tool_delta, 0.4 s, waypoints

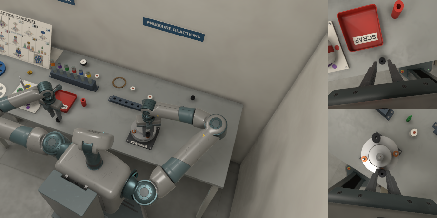R 7 1513 855, -1 100 -1, 99 1 14, 27. L -532 1569 984, 0 100 0, 92 0 -39, 40. Base. Camera 1623, 5 83 56, 100 -6 0

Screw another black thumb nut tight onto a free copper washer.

R500500500501500622482 L501499500500500502500 B501500500
